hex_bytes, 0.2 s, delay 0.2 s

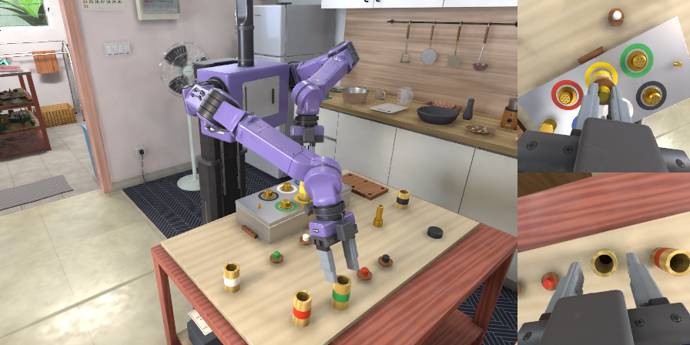R 179 522 617, 21 93 -31, -82 0 -57, 58. L 142 434 988, 0 97 -25, -100 0 -2, 16. Base. Camera 634, 0 42 91, 100 1 0

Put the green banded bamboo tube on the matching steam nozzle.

7C97F38788008008006217E680383F800800800FFF800800800
